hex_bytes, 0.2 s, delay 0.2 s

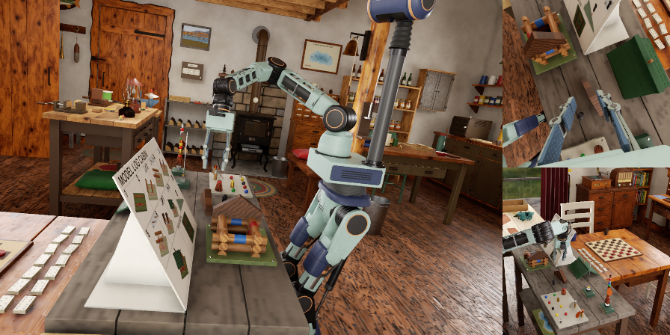R -89 293 1198, 1 95 -33, -100 1 0, 49. Base. Camera 457, 3 23 97, 99 -14 0

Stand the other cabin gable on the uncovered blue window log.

7BC81B8C98157FF778A49800800800
